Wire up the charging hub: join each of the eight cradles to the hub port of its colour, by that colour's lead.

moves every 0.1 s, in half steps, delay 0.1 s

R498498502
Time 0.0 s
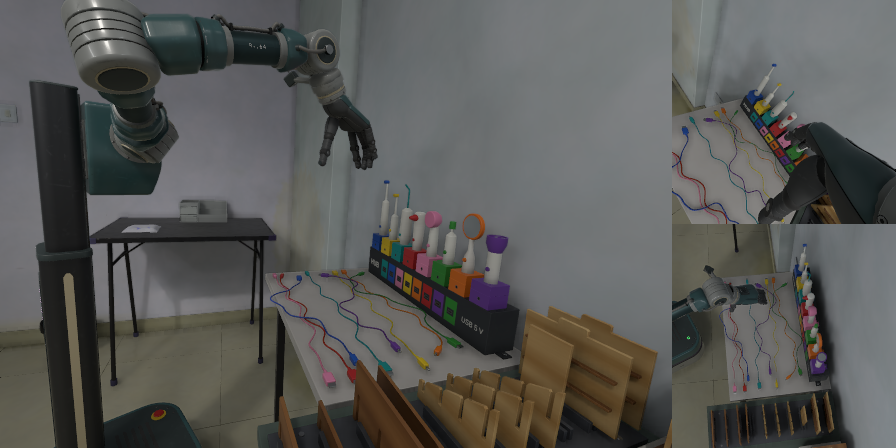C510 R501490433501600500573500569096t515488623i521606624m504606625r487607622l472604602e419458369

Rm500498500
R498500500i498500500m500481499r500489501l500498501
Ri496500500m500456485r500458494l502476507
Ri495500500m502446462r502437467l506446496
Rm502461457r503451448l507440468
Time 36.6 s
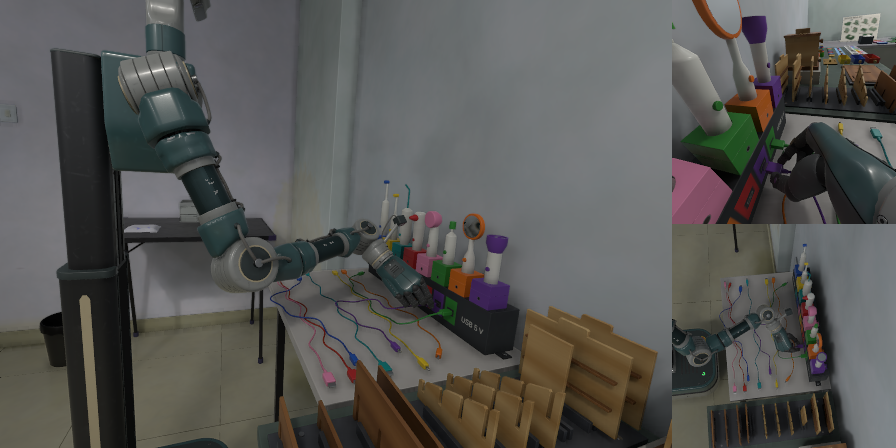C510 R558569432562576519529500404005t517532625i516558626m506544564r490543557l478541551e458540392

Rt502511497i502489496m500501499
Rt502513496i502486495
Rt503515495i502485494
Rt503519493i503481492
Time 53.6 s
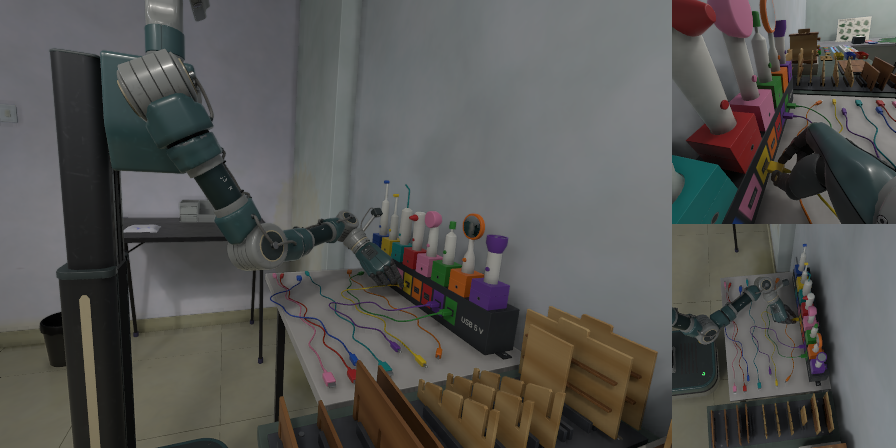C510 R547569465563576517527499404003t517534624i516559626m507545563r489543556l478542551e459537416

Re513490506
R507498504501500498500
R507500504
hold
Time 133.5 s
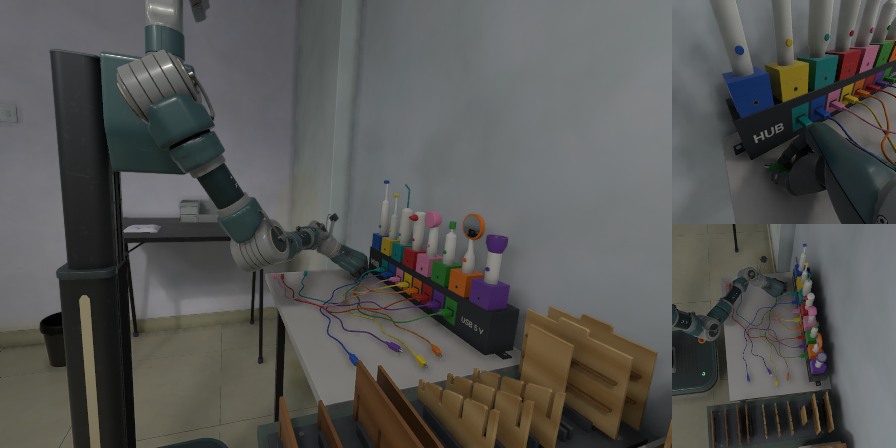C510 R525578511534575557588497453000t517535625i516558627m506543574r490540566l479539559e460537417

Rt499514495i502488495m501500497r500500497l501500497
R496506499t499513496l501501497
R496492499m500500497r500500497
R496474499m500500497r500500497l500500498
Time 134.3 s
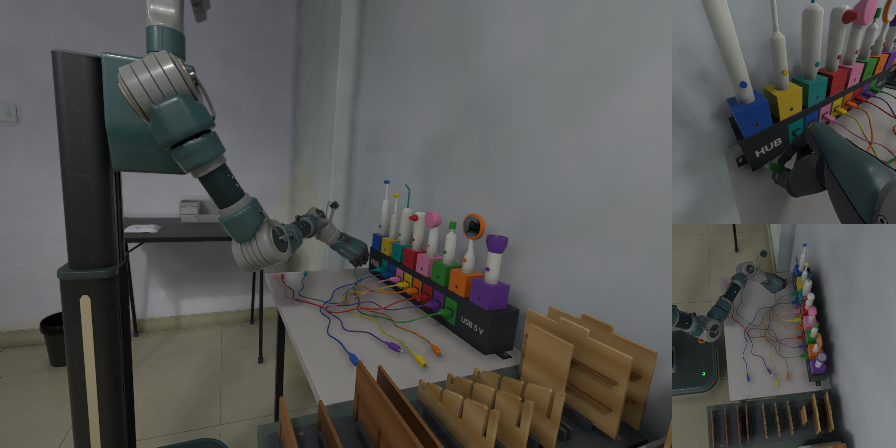C510 R524566510536575556585498447000t517536625i516558626m507544567r491540560l479540554e460537417

R490414451503522503500t501509497i502491497m500501498r499501498l500501499e502504488
R487430431503522503500t501510497i502490497m500501498l500501499e499506477
R486454414503522503500t501511497i502489496m500501498r500501498l500501498e494512458
R488476402503522503500t501512496i502488495r500501498e487516446
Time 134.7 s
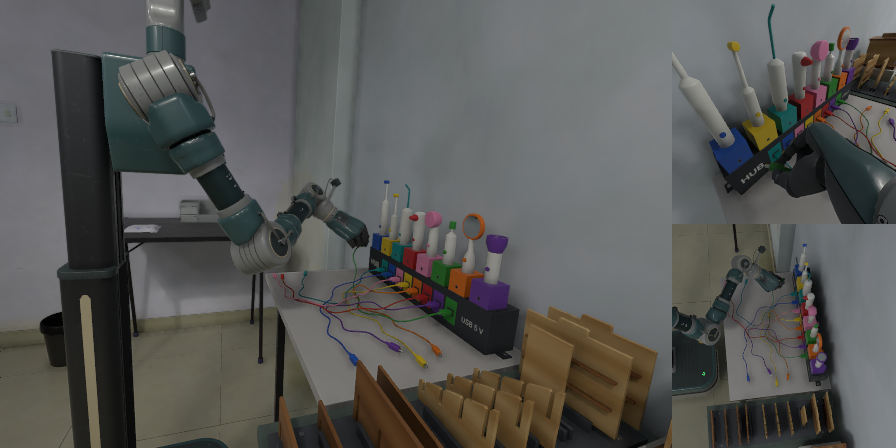C510 R522548494543574551574503433000t517536624i516558626m507545564r490541558l478541552e460538411

R491492397503522503500m500500499e482518440
R498500397503524503500m500500499r500501499e483516438
R508504398501524502500i501488496r500501499e487512440
R520504399501522502500e491506441
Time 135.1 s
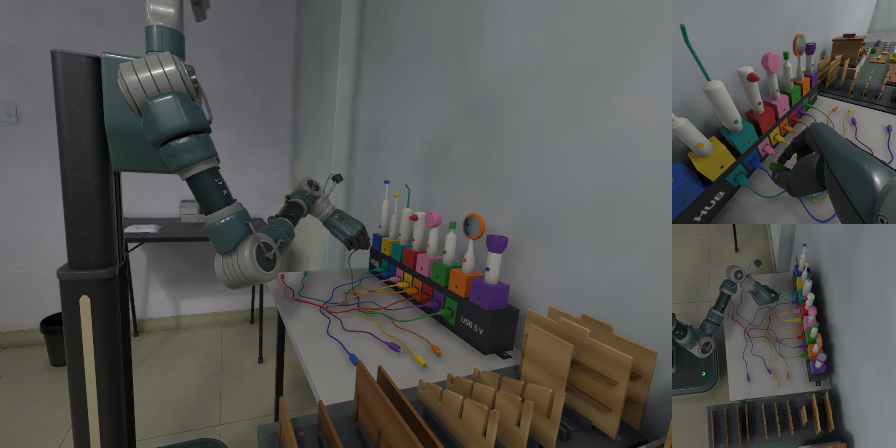C510 R522547472550574545562506422000t517537624i516558625m507545563r490542556l478542551e457542398

R531504403503522503500t500509497i501490497e494500444
R538504407503522503500t500506498i501493498e498496451
R549502413503522503500t500504499i501494499m500500501r500500501l500500501e506494460
R558504417503522503500i501494498m500499502r500500502l501499502e512492468
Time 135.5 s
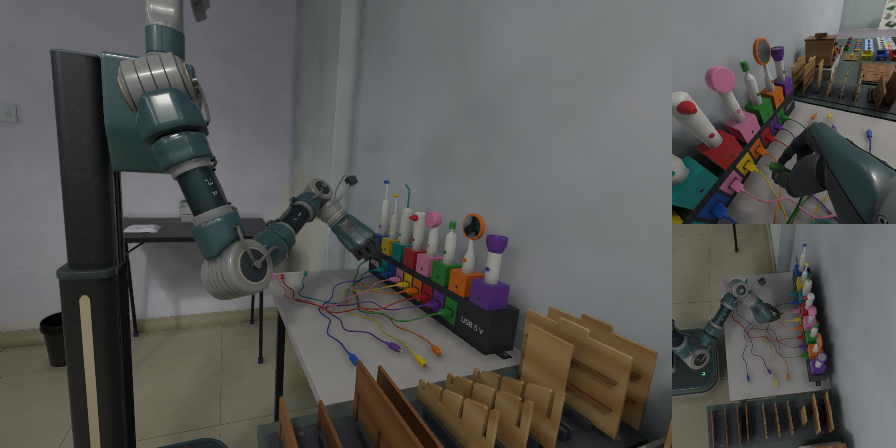C510 R531548451554575539548510413001t518536624i516558626m507545563r490543556l478542551e456541387

R567504424501522502500m500499503r500499503e517488478
R571506432501522502500t500506498l501499502e521486487
R570512448501520502500e525486499
R564514467502518501500e526488510
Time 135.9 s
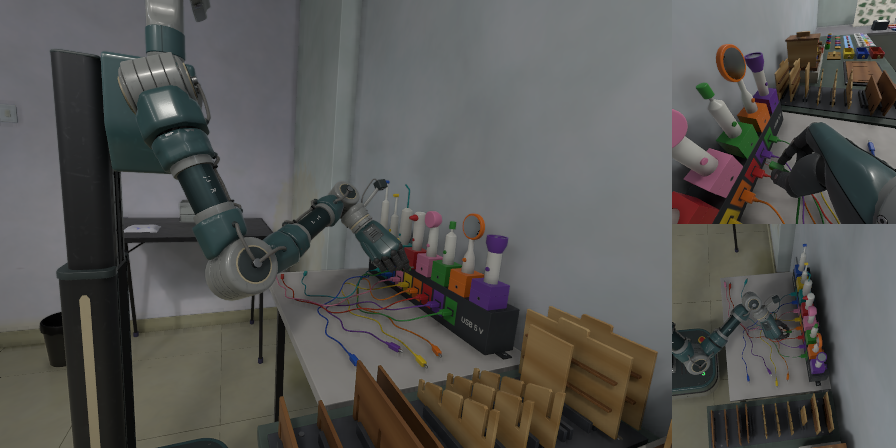C510 R547550436558575531533513407000t518536625i516558625m507544566r490542559l479540553e461539384

R548512487502510501500t499507498i501494498m500500501
R532508499t499508498i501493498m500501500
R514504502t499507498i501494498m500501499r500501499l500501499
Rt499506499i501495499m500500499l500500499
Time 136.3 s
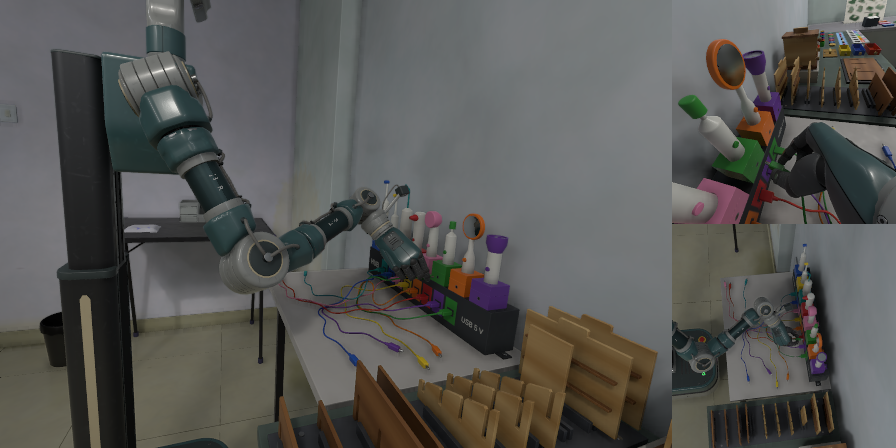C510 R555553434559575529529514405000t518536625i516558625m507545566r490542559l479541553e464537386

Rm500499500
Rt498506498m500499501r500499501l500500501
Ri501494498l500500501
R500500500499494504500i501493498
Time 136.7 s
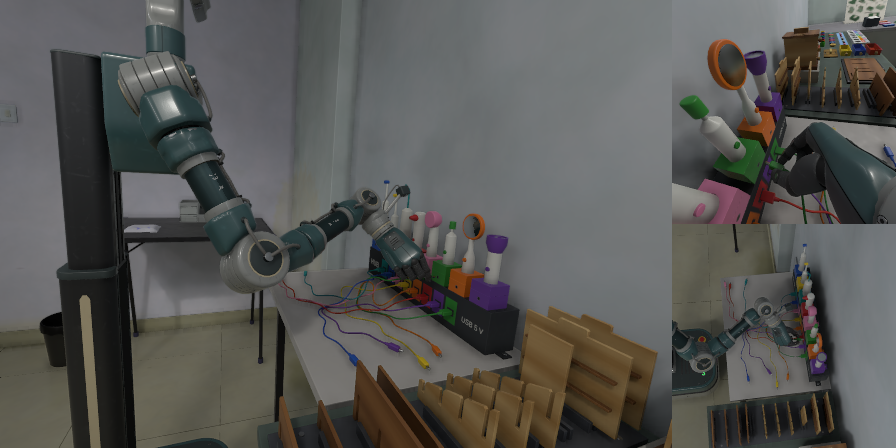C510 R555553434559575529529514405000t518536625i516558626m507544566r490542559l478541553e464537386

R504498501498484508500t499506498
R506498500497478510500i501494498
R506498502497476510500
R507498504498484506500
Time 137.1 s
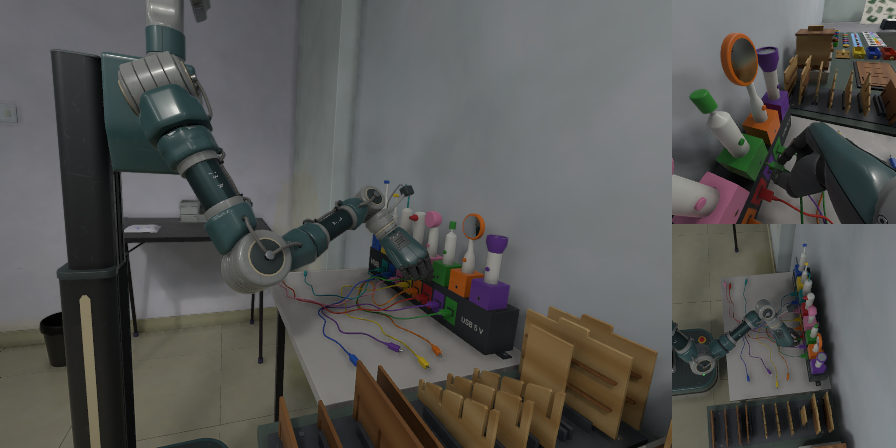C510 R556553434551579535540514409000t518535625i516558626m507544566r490541559l478541554e465536384

R509498505
R507498504
R507498504
R503498503
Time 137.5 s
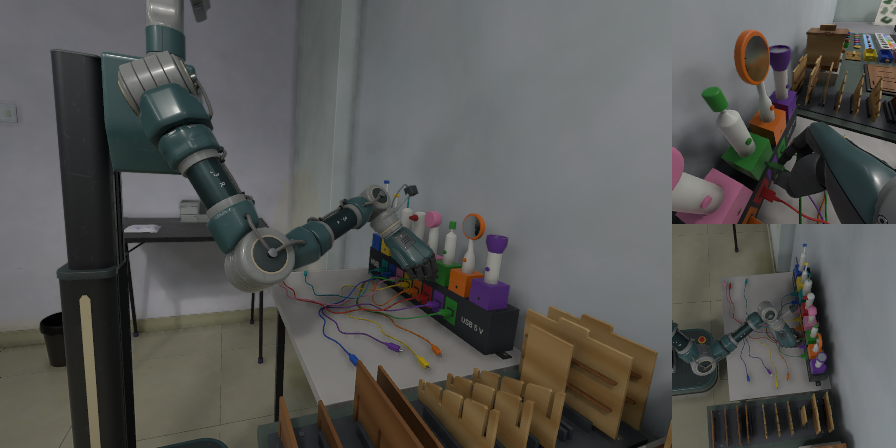C510 R558553435548580536544514411000t518535625i516558625m507544566r490541559l478541554e467535383

Rt500508498i501494498r499501499
Rt500509498i501492498m500501499l500500499
Rt500510497i501491497m500501498r500501498
Rt500511496i502490496r500501498l500501498
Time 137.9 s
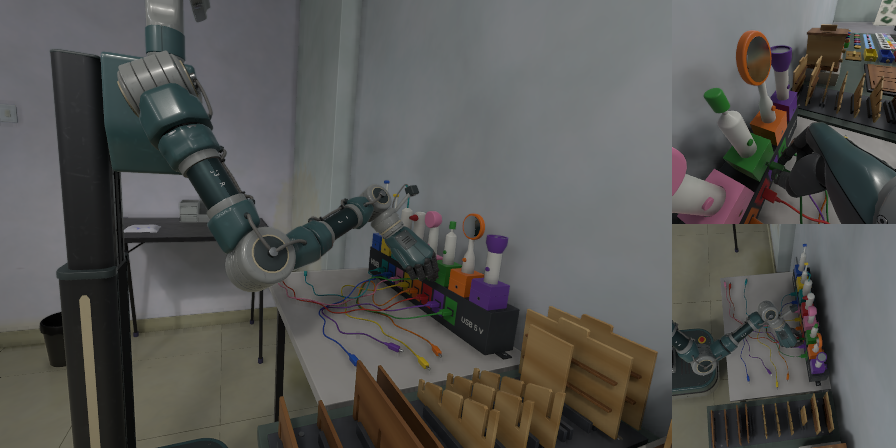C510 R558553435548580537544514411000t518536625i516558626m507545565r490542558l478541553e467535383

Rt500514495i502487495m500500498
R501498502t501522491i504479491m500500499
R505498506501502496500t502529487i505473487
R508500509502504494500r500500499
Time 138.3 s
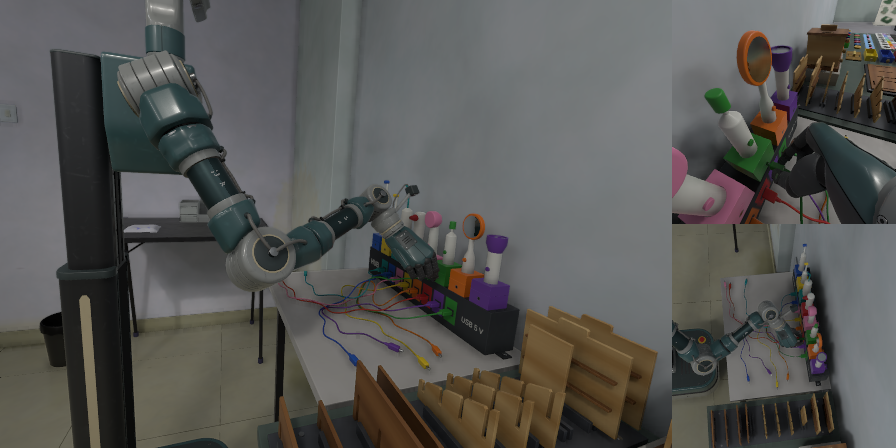C510 R559553435549579536543514411000t517537624i516557625m507545564r490543557l478542552e467535384

R507500511502504494500i506473487m500500499
R509498513502506494500t503528487i505472486
R511500514502506494500t504528487
R512500516502506494500
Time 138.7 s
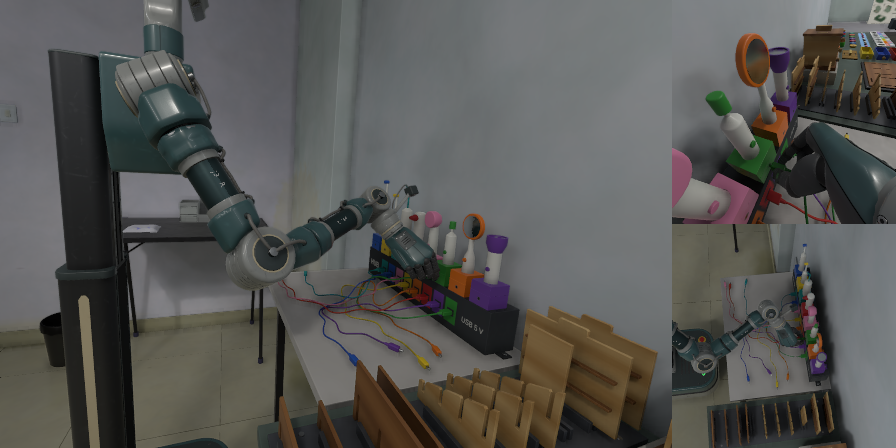C510 R560553436553577535540514409000t516538624i516557625m507545563r490543556l478542551e467535386

R514500517502508494500
R510500516
Rt503528487
R509498513
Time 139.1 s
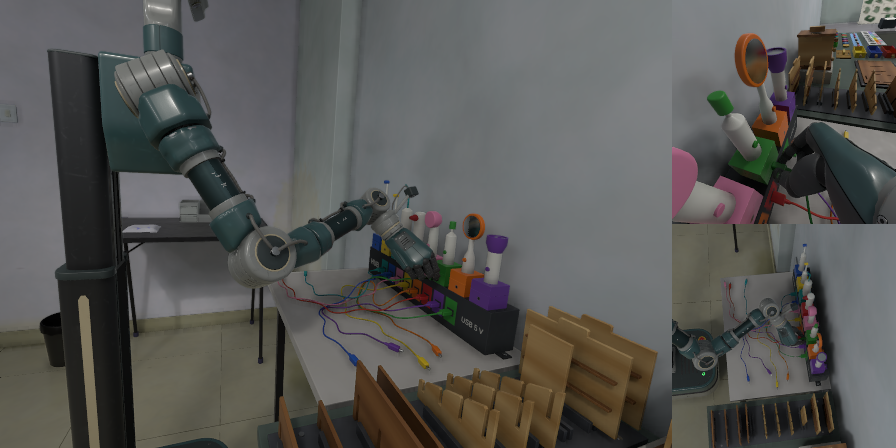C510 R560553437556577533536513408000t516538624i516558625m507545563r490543556l478542551e467535388

hold
Rt503523490i505475488
R503498505t501510497i502489497e503496490
R497498495t500499500i501500500
R495498494t500499500i500501500
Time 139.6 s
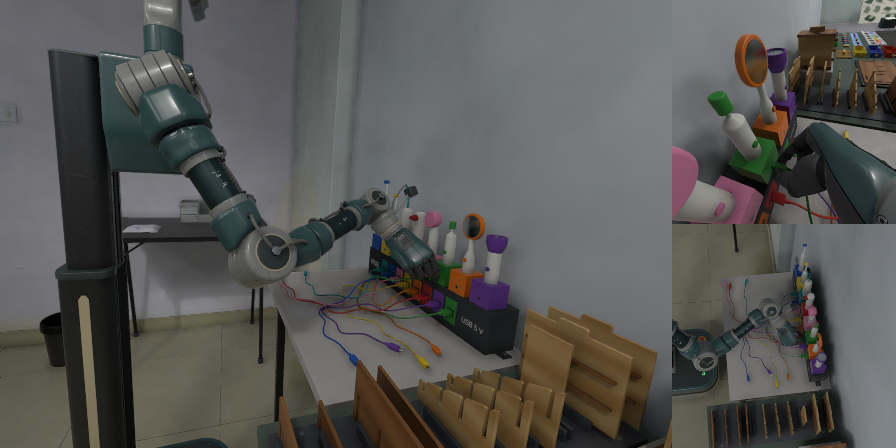C510 R560553437556576533537514408000t515537624i516560626m507545563r490543556l478542551e467535387

R497498497t500498500
Rt500498500i499501500
Rt500495500i499504500m500500501r500500501
Rt500492500i500506500m500500502r500498504l500500503
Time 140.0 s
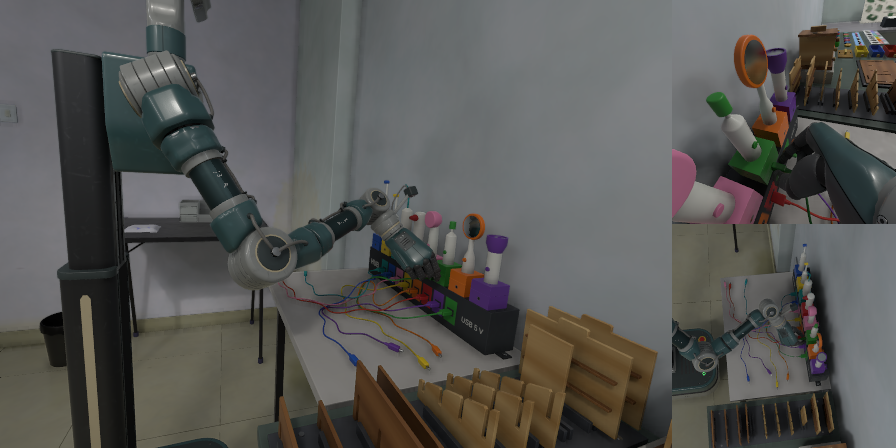C510 R560553436556576534537514408004t515534624i515562626m507545563r490543556l478542551e467535386

R496498501m500499507r500499503l501498505
R489490497498500499500m500499505r500497504l500499503
R479482494496498501500m500498505r500499505l501498504
R475476492489492501500m499499504
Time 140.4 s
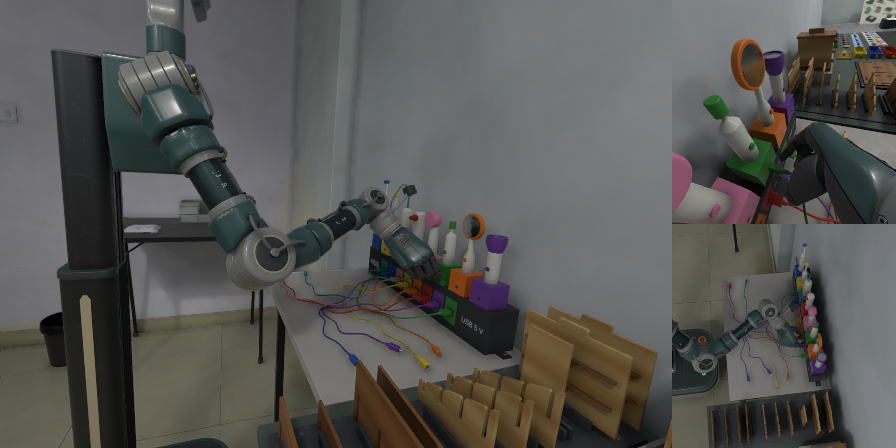C510 R558551435555576533537512408012t515528624i516567626m507543569r490540562l478540556e466535385

R474472490481486501500r500501503l501499503
R473470486474482503500m500500502r500500502
R471470485472480504500m500501502l500500501
R470470481469480505500r500500501
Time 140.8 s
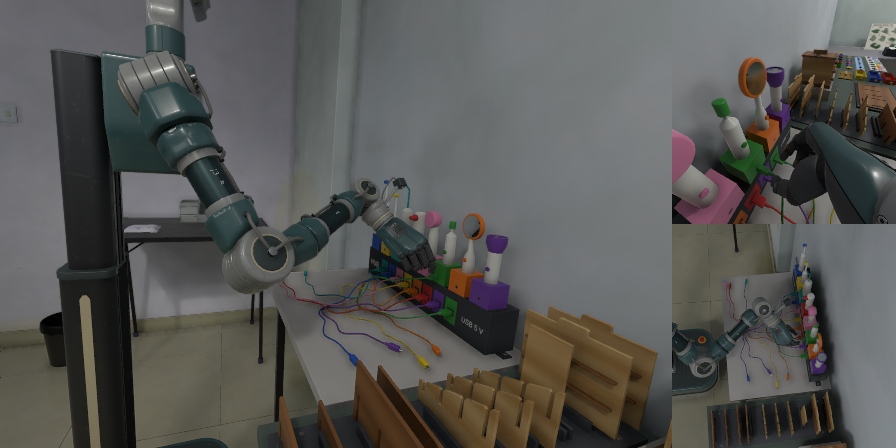C510 R552545432550583526548497413012t515527624i516567626m506543573r490540565l479539559e467534379

R471474477469482505500e512480460
R476478470469482505500
R479484465469482507500m500500501
R482490461470482510500
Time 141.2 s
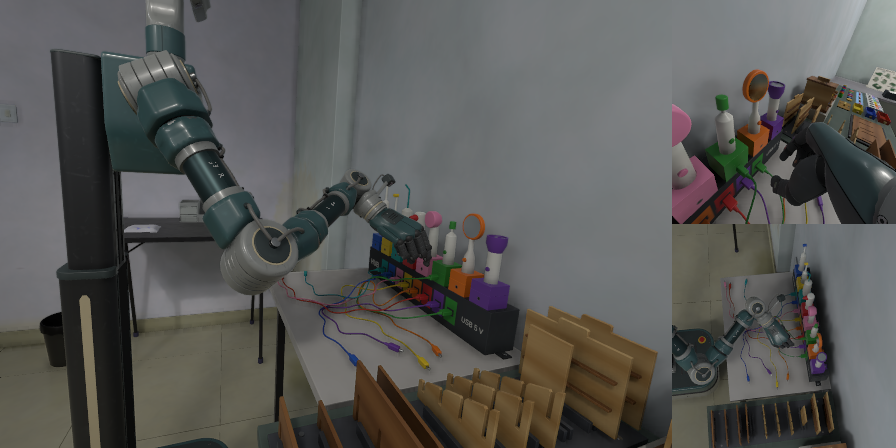C510 R547541424544589512560480423013t515527624i516567626m506543574r490540566l479539559e469529370

R487496459470482510500
R494498458470482510500
R500498458469482512500
R506498458469482512500
